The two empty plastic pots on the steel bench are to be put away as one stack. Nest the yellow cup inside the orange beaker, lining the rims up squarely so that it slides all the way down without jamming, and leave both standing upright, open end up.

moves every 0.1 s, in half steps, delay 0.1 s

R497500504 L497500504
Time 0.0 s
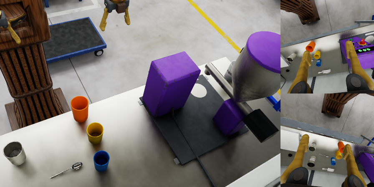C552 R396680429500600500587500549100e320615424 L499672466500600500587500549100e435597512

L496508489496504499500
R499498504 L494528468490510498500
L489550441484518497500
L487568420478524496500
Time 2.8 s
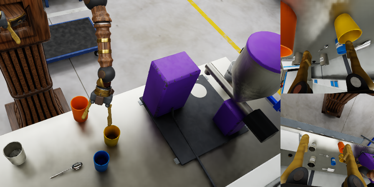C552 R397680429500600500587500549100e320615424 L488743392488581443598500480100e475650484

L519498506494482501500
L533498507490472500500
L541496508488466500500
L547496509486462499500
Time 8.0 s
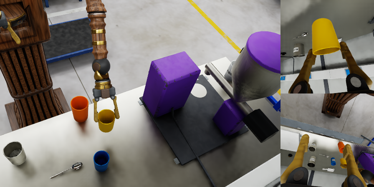C552 R397680429499600500587500549100e320615424 L496724390519570432596500527071e468634487

L401464578502492500500e465446511
L396484582500492500500e479466512
L401498580500492500500e485480505
L408504576500492500500e481488494
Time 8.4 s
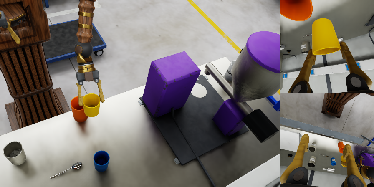C552 R397680429500600500587500549100e320615424 L479719403523570432595500532071e465622494

L425506559e480496486
L447504543502496500500e483504480
L471504525e488512477
Le492514476
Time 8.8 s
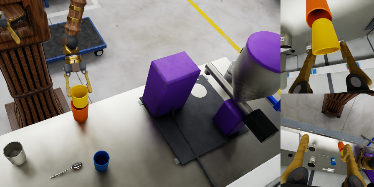C552 R396680429500600500587500549100e320615424 L468720411525571434594500534071e463619495

hold
hold
hold
hold
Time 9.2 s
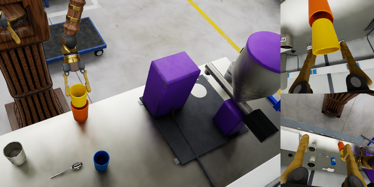C552 R396680429500600500587500549100e320615424 L468720411525571434594500534071e463619495

hold
L499500506
hold
hold
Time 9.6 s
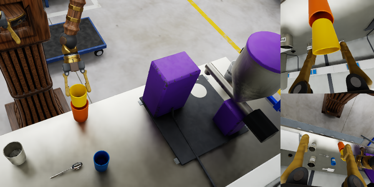C552 R396680429500600500587500549100e320615424 L468720411525571434594500534071e463619495

hold
L499524506
L499548506
L499568506
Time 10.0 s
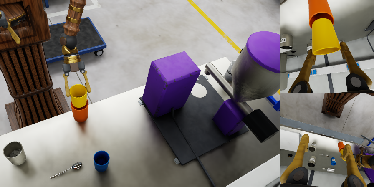C552 R396680429500600500587500549100e320615424 L468724412525571434594500534071e464622494

L499570504
L499562504
L499548504500500500529
L499528506
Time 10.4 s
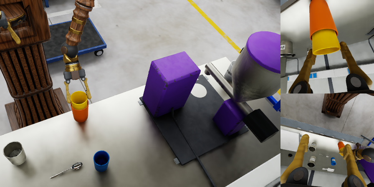C552 R397680429500600500587500549100e320615424 L468735411525571434594500534076e469632489

L499512506
hold
L497500504
hold
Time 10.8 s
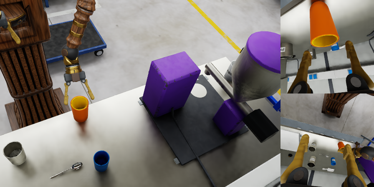C552 R397680429500600500587500549100e320615424 L468737412524571434594500534100e470633488

hold
L499500504
hold
hold
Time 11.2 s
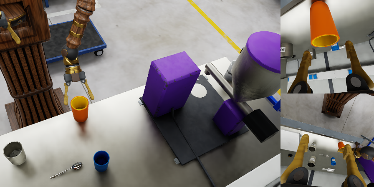C552 R397680429500600500587500549100e320615424 L468737412524571434594500534100e469633488

L498480512
L494458519
L490432531
R497498506 L487418536
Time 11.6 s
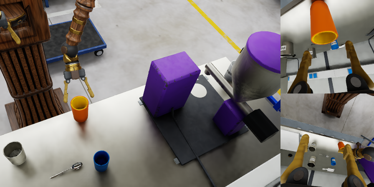C552 R397680429500600500587500549100e320615424 L467731414524571434594500534100e468627492

L487418536
L488426532
L491444525
L495462517
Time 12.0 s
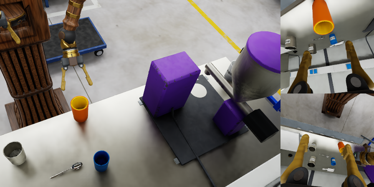C552 R396680429500600500587500549100e320615424 L465718419524571434594500534100e463615500

L496480511
hold
hold
L499500504
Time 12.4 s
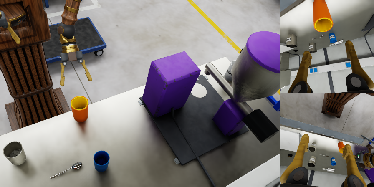C552 R396680429500600500587500549100e320615424 L465715420524571434594500534100e461613502

hold
hold
hold
hold
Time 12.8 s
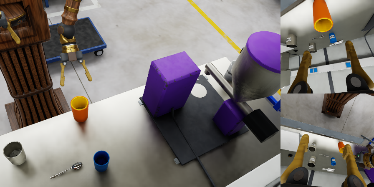C552 R396680429500600500587500549100e320615424 L465715420524571434594500534100e461613502

hold
hold
hold
hold
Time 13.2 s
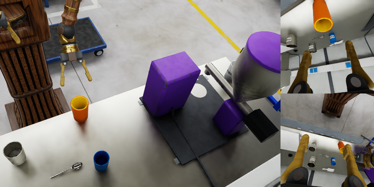C552 R396680429500600500587500549100e320615424 L465715420524571434594500534100e461613502

hold
hold
hold
hold
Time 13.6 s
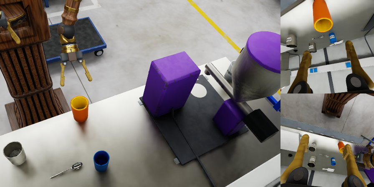C552 R396680429500600500587500549100e320615424 L465715420524571434594500534100e461613502

hold
hold
hold
hold
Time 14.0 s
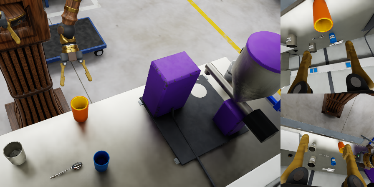C552 R396680429500600500587500549100e320615424 L465715420524571434594500534100e461613502

done
